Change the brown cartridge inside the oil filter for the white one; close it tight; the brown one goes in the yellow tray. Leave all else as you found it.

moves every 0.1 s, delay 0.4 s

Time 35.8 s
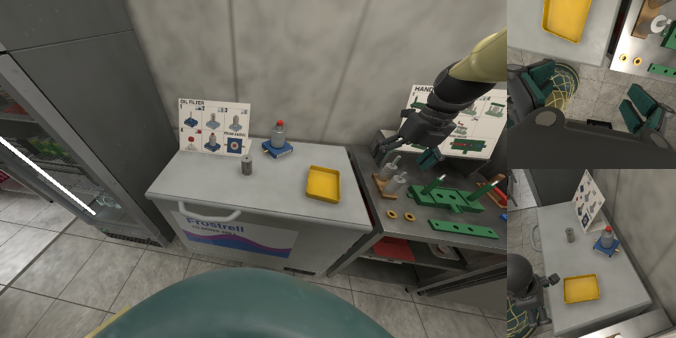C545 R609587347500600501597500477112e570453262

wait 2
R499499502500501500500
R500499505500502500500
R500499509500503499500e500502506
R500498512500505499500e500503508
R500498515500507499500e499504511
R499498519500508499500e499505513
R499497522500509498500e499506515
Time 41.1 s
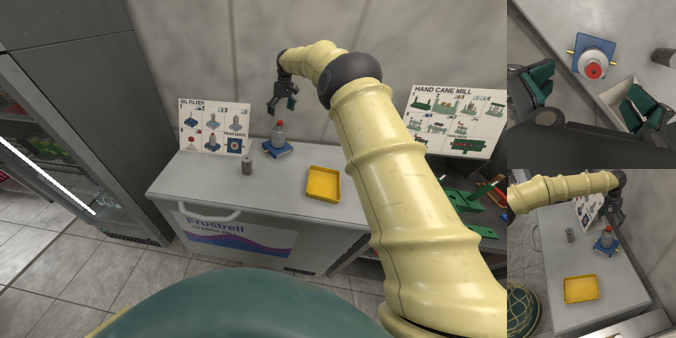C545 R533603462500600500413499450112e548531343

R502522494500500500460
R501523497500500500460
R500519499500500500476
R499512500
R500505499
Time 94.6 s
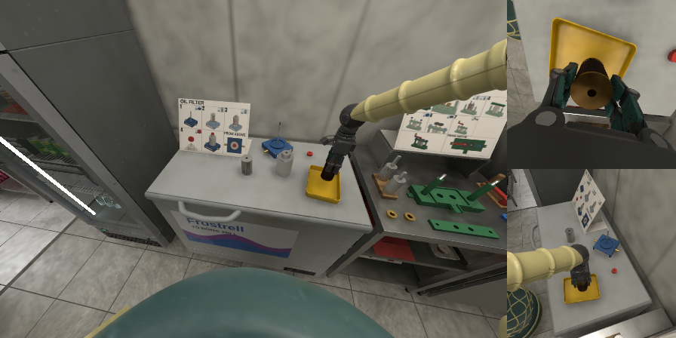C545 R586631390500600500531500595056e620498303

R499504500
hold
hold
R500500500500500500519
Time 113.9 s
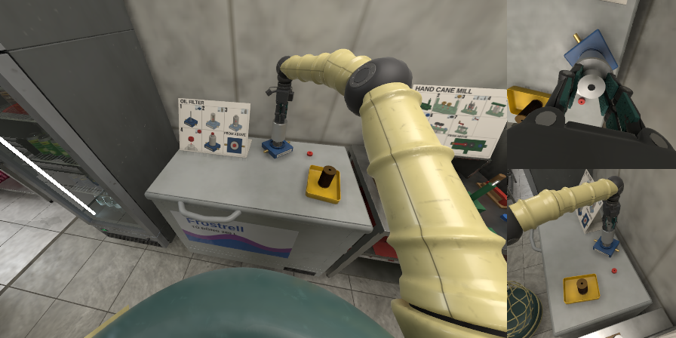C545 R533610460500600500531500595040e564534344

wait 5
R500501499
R500503499
R500504500
R499504500
R499504500
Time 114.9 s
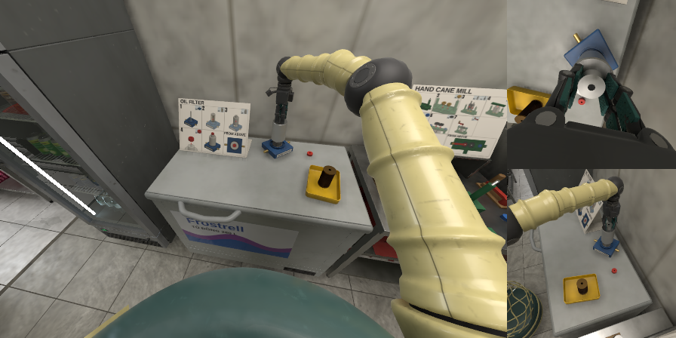C545 R533610459500600500531500595040e564534344

R500504499
R500504499
R500504499
R500504500
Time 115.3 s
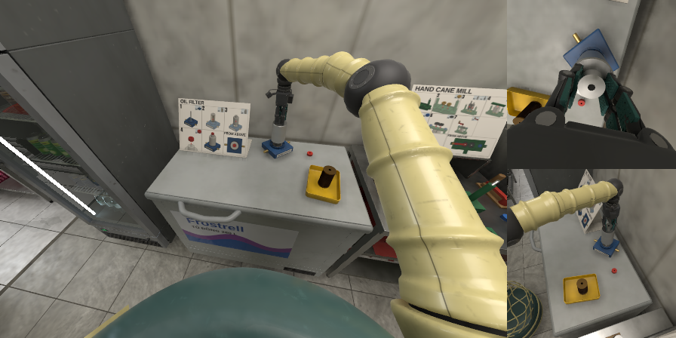C545 R533612459500600500531500595040e564535345

R500504500
R500504500
R500504499
R500504499
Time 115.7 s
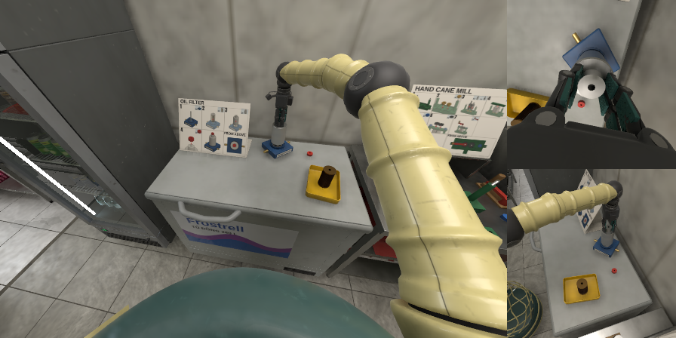C545 R533615459500600500531500595040e564535345

R500503500
R499503500
R499504499
R500504499
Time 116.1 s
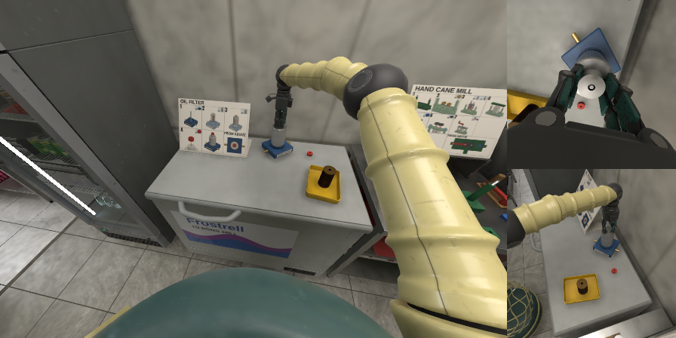C545 R533617459500600500531500595040e564536345

R500504500
R500504500
hold
R500501499
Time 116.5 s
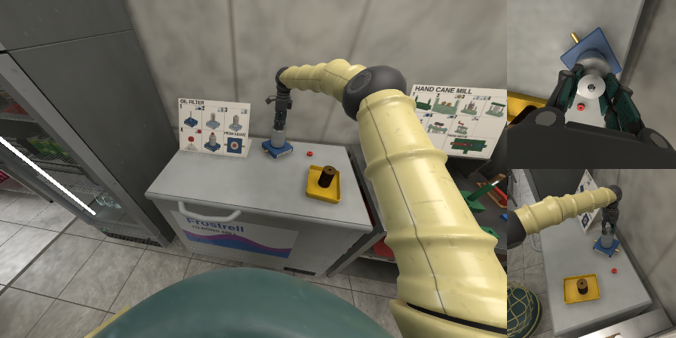C545 R533619459500600500531500595040e564537345

hold
hold
R500499500
hold
hold
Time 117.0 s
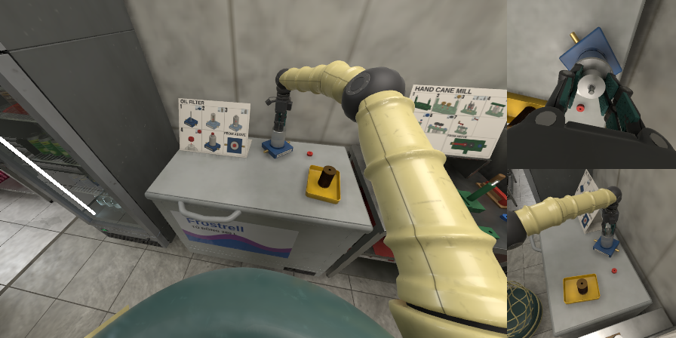C545 R533621460500600500531500595040e564538346

hold
hold
hold
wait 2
R500499500500500500519
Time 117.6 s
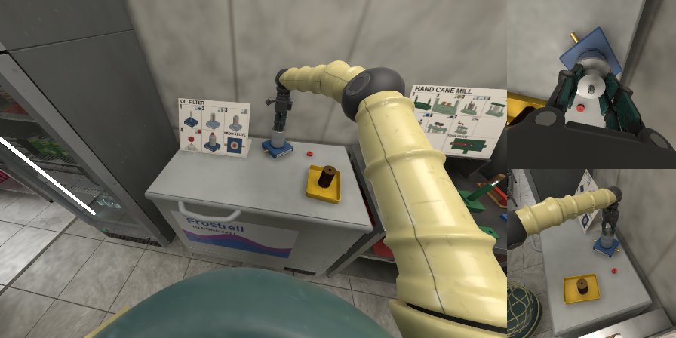C545 R533621460500600500531500595040e564538346

hold
hold
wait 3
R500492499
R500483499
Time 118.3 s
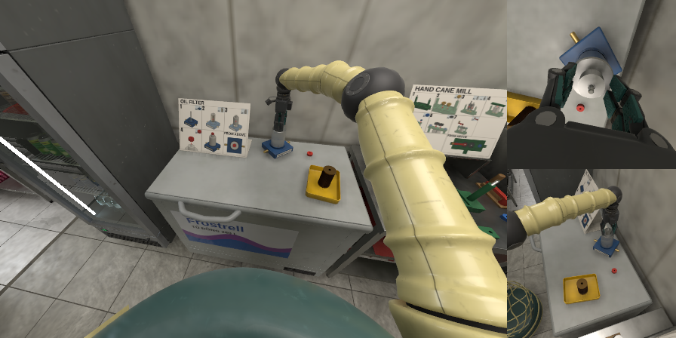C545 R533620460500600500531500595059e564538346

R500470499
R501462499
R511464497
R524472493
R542487488
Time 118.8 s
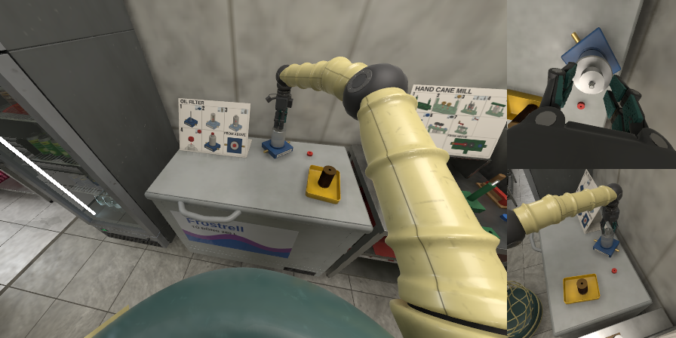C545 R533616459500600500531500595059e564536345

R553502485
R556517484e544492489
R553527485e542499490
R547537486e536505493
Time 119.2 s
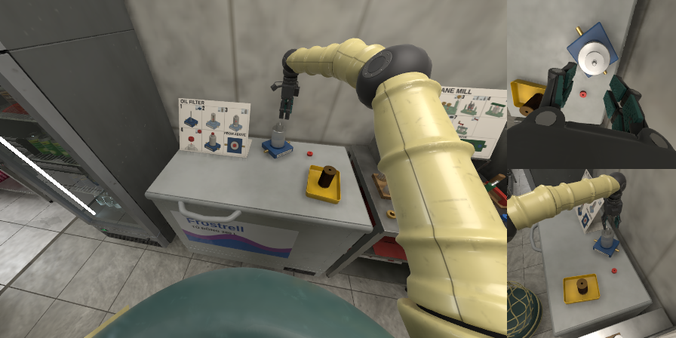C545 R541602457500600500531500595059e568528342

R542543488e531511495
R535549490
R527553492
R517553494
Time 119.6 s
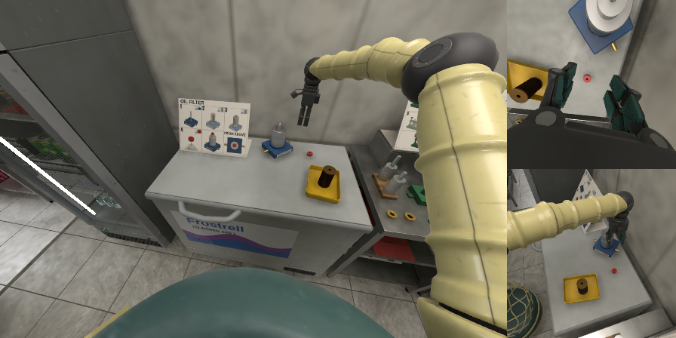C545 R565610451500600500531500595059e585523337

R511549496
R505536498
R502523500
R500510500
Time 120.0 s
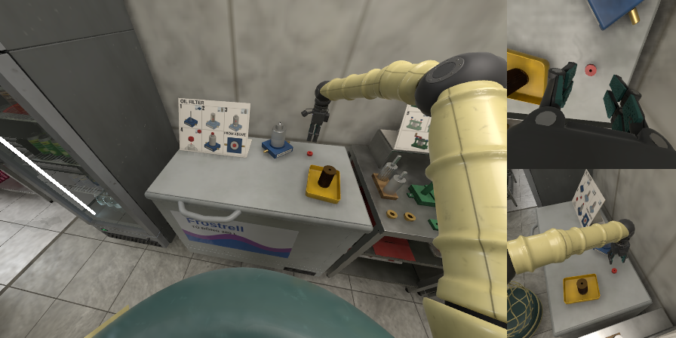C545 R580636447500600500531500595059e597533337

hold
hold
hold
R500500500
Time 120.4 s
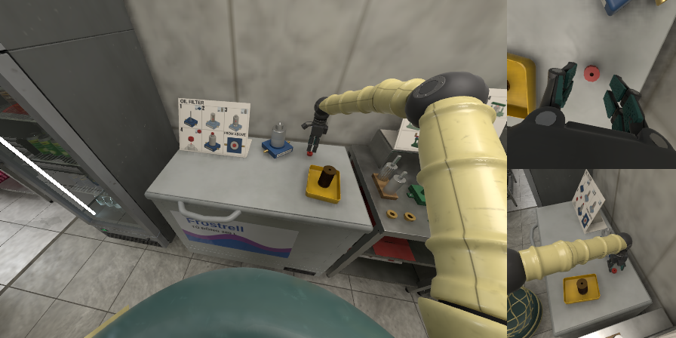C545 R581647447500600500531500595059e598538339

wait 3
R500508500500500500489
R499516500
R499522500e502515504
R500521500
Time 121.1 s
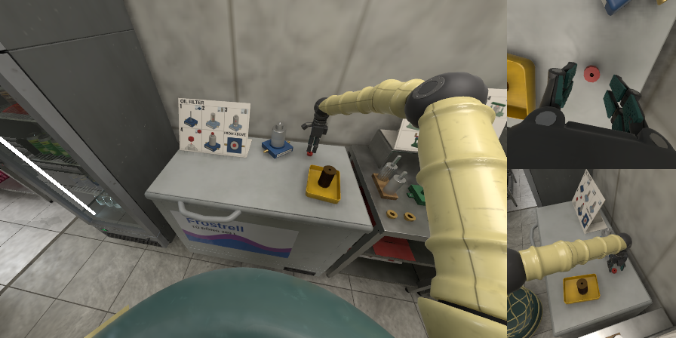C545 R581647447500600500531500595059e598538339

R501516499
R499511499
R499505500
hold
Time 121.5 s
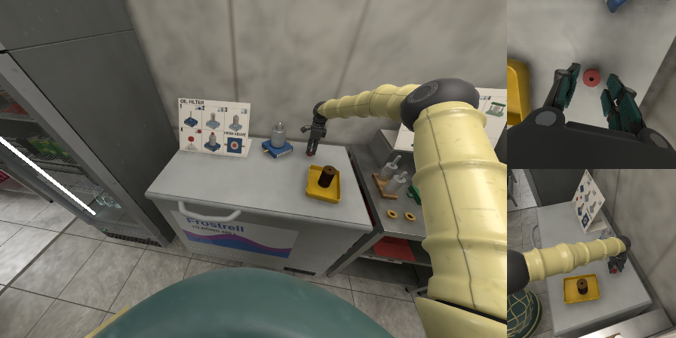C545 R581653447500600500531500595048e598543340

hold
hold
R500500500500500500473
hold
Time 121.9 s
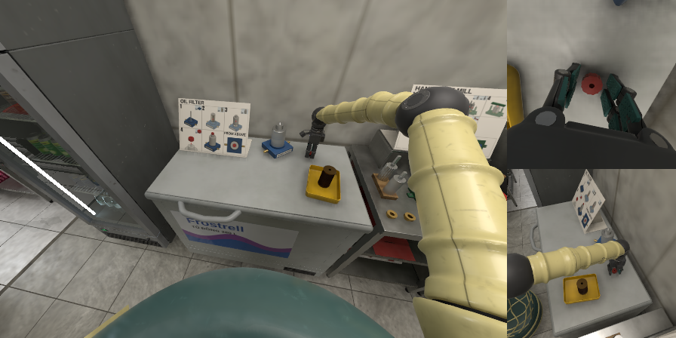C545 R581659447500600500531500595048e598546341

hold
hold
hold
hold
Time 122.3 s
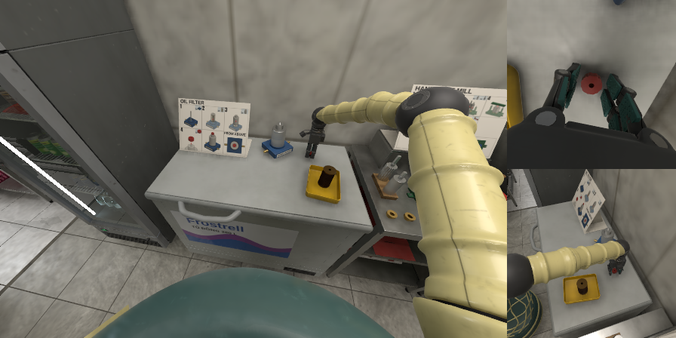C545 R581659447500600500531500595043e598546341

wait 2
R499490499
R499479500500499500500
R497464501500494500500
R493455501499487500500
R487446504499472500500
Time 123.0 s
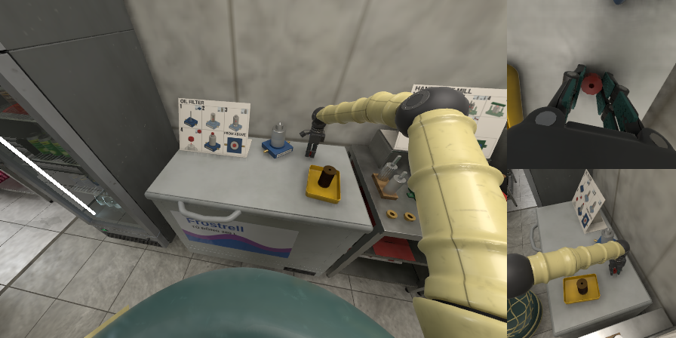C545 R581659447500600500531500595031e598546341

R480444505499457500500
R473445508500451500500e497487497
R467449510500451501500
R462455511499451501500
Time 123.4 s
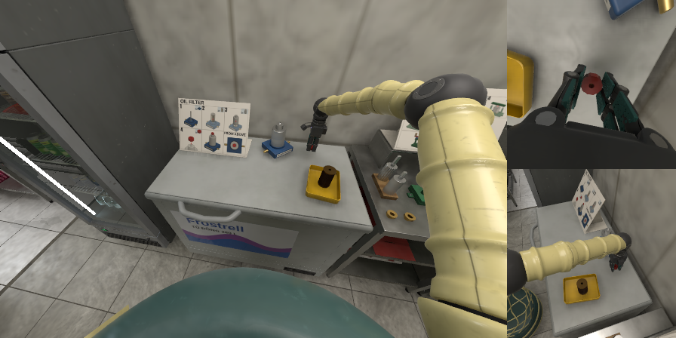C545 R580645447500600500522500598031e598538338

R456460513499450500500
R450466514500450500500
R447473515500452500500
R448486515500459500500
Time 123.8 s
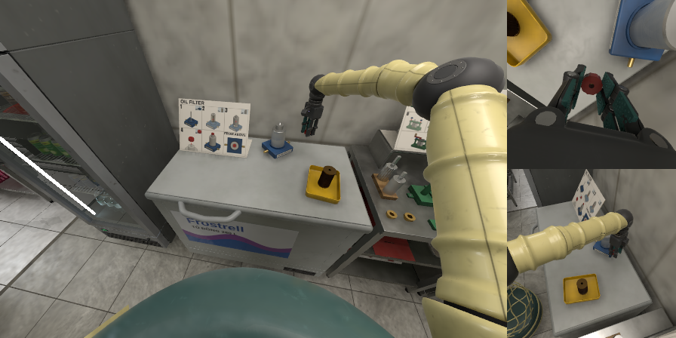C545 R569621450500600500454500589031e596532337

R453499513500468501500e465520514
R468511509500481501500e477520511
R485515505500493500500e489514505
R495510501
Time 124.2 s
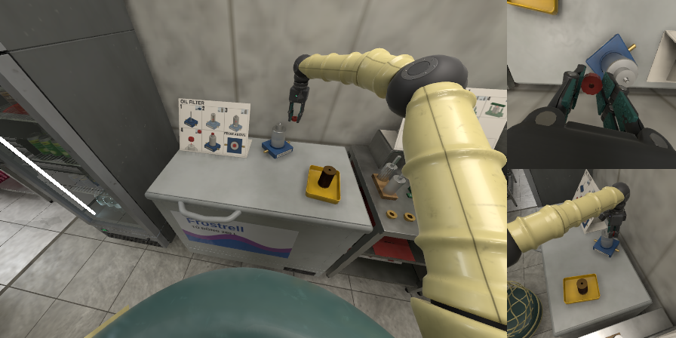C545 R548605456500600500405500533031e582533341

R499503500
hold
hold
hold
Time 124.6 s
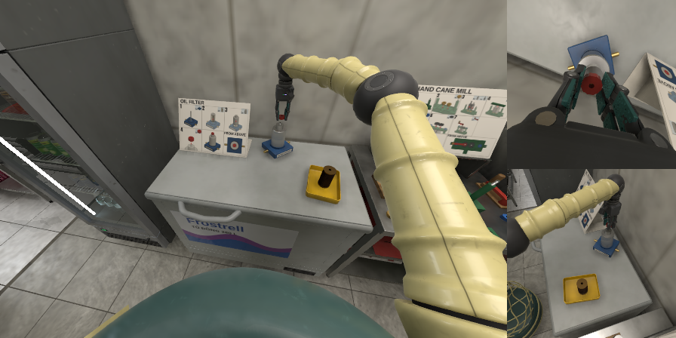C545 R534608459500600499400500502031e571540346

hold
hold
R500501500
R499503500
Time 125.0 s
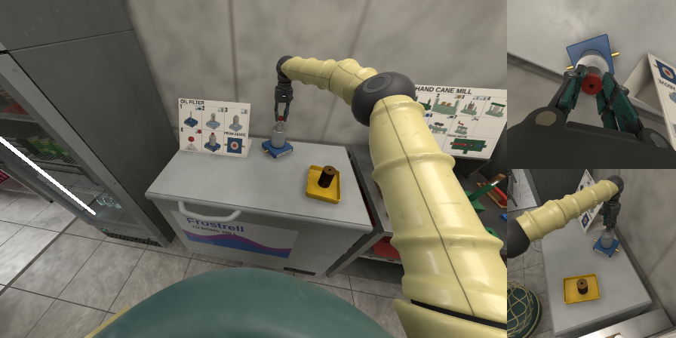C545 R534609460500600500400500502031e571540346

R499505500
R500505500
R500505500
R500505500
R500505499
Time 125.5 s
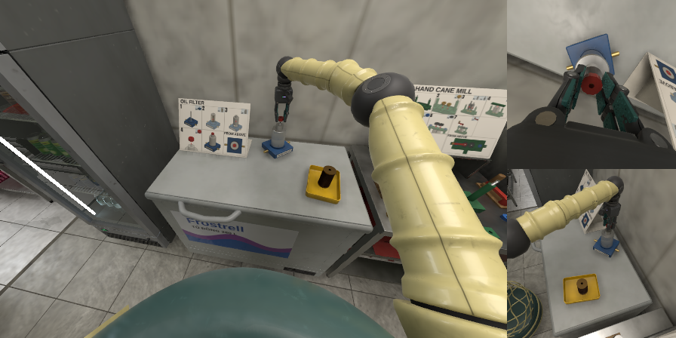C545 R533610460500600500400500502031e571541346

R499505499
R499504500
R500505500
R500504500
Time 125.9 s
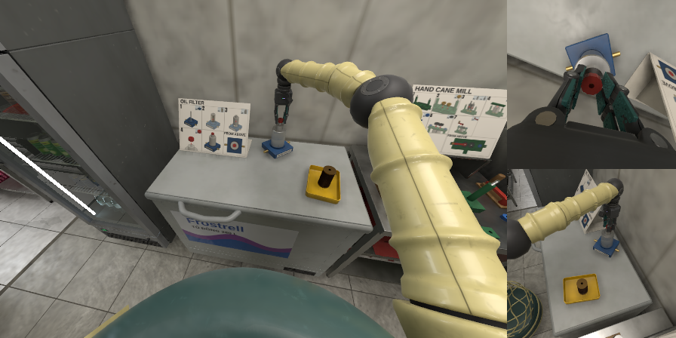C545 R533612460500600500400500502031e571542346

hold
hold
R500502500500512500500
R500502500501526500500
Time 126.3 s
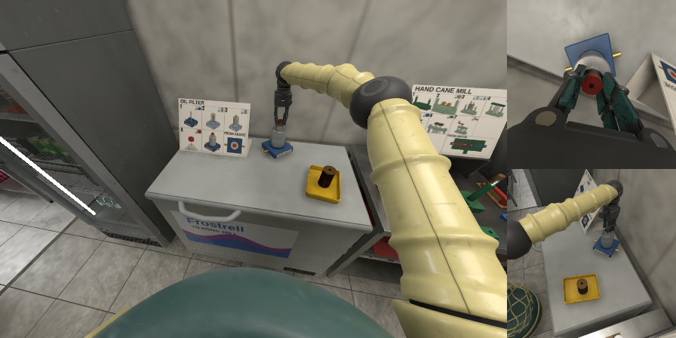C545 R534614460500600500400500502031e571543346

R500502499501538500500
R500502499500547500500
R500502499500551500500e497497500
R499502499501551499500
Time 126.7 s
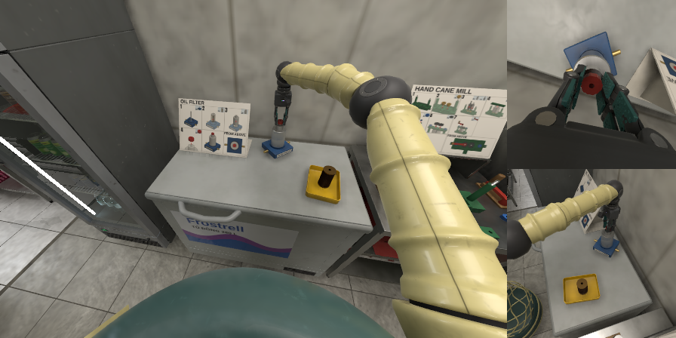C545 R533614460500600500401500515031e571542347

R499502500500552499500
R499502500500553499500
R499502500501554499500
R499502500500554499500
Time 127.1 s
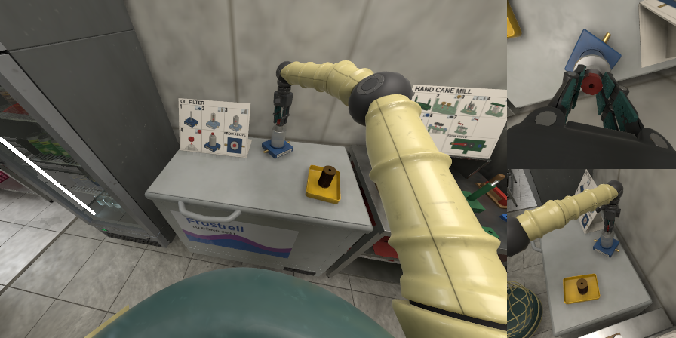C545 R534614460500600500434500575031e569540346

R499502500500553499500e494497499
R499502500501553499500
R500501500501553499500
R499501500500554499500
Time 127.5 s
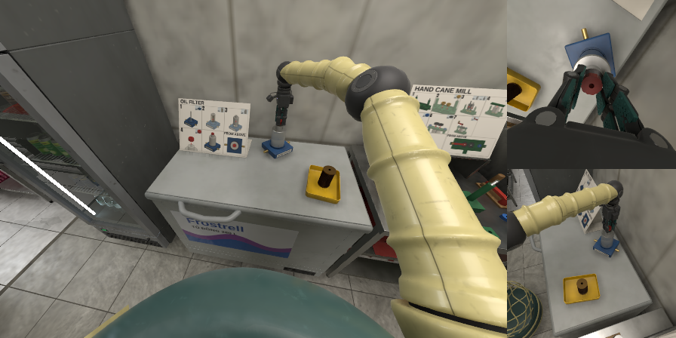C545 R534614460500600500509500600031e566537346

R499501500500554499500
R499501501500553498500
R500501501500553498500
R500501501500553498500e491497498
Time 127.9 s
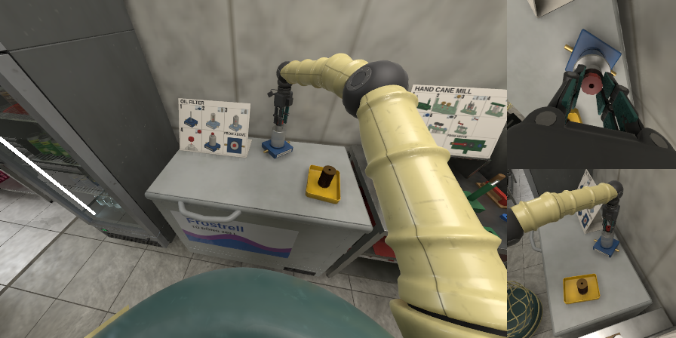C545 R534614460499600500585501553031e562535345

R500501501500554498500
R500501500500554498500
R500501500500553498500
R500500500500553498500
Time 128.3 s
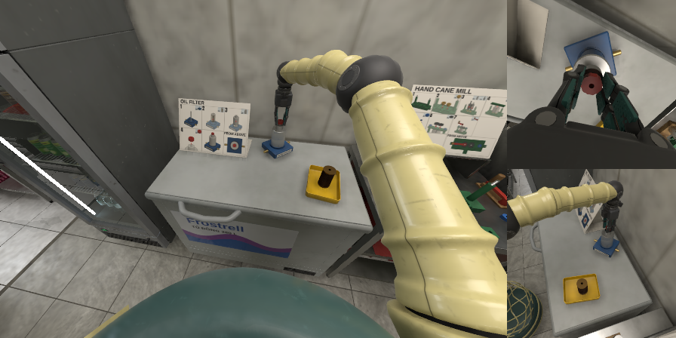C545 R533614460499600500599501485031e559533344

R501500500500554498500
R501500500499554499500
R501500500499553499500e489501500
R501500500499553499500
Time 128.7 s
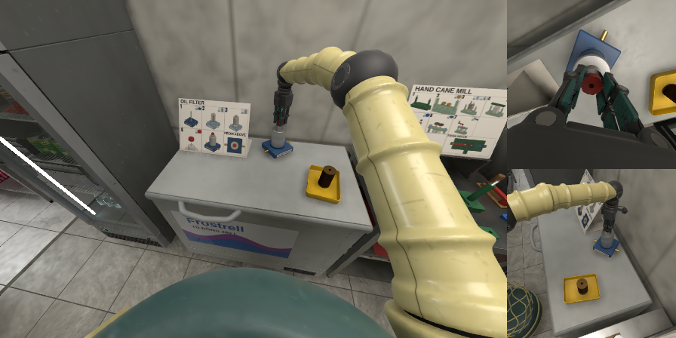C545 R533614460499600501557501418030e555530344

R501500499499553499500
R501500499499553499500
R501499499499545499500
R501499499499535499500
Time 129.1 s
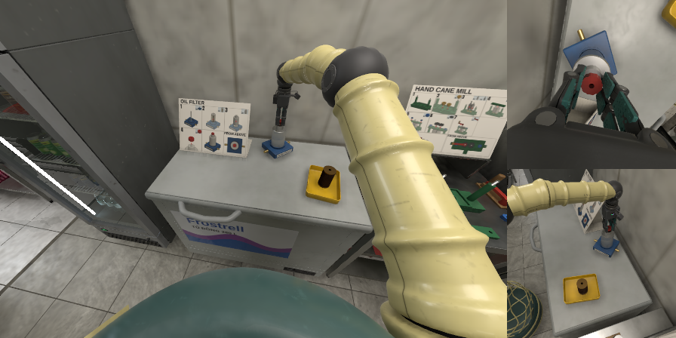C545 R533614460499600501479501402030e549529343

R501499499499520499500
R501499499499507499500
hold
hold
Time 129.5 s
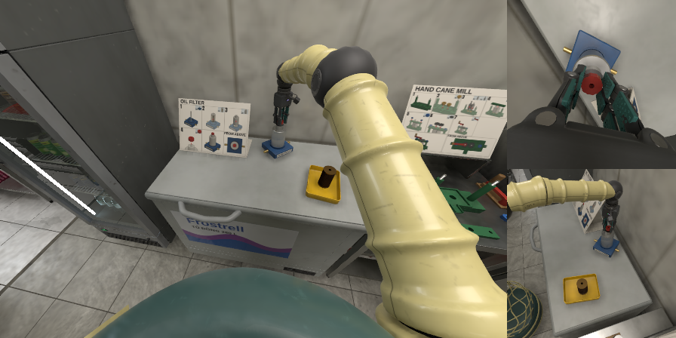C545 R533614460500600501419500441030e544529342

R500499500500500500500
hold
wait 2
R501499499499486500516
R501499499499471500500
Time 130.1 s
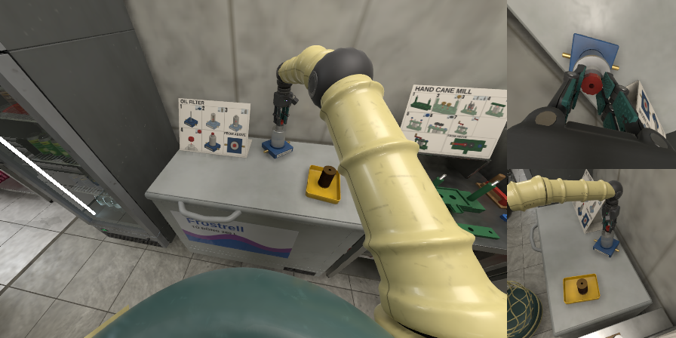C545 R533614460500600501413500451030e542529342

R501499499500458500500
R500500499500450500500
R500500499500446500500
R499500500499446501500
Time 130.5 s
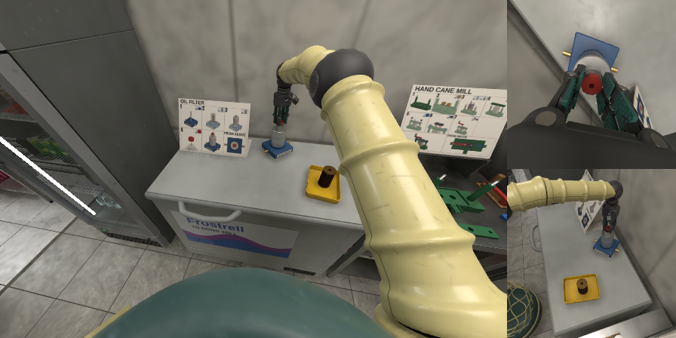C545 R533614460500600500421500439037e543530342

R499499500499445501500
R500500500500445500500
R500500500500445500500e515503501
R500500500499446500500
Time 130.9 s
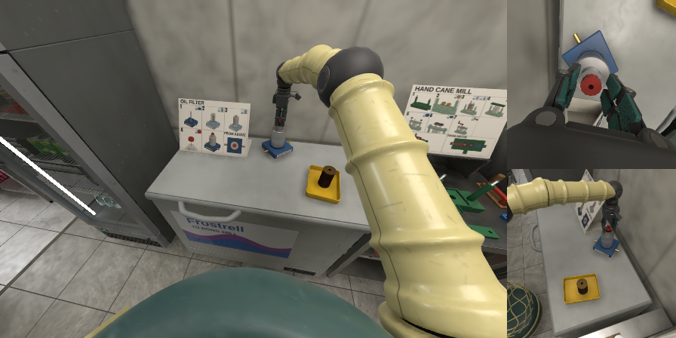C545 R533614459500600500484500401047e547529343

R500500500499446501500
R500500500500446501500
R500499499500446500500
R499500499500447500500
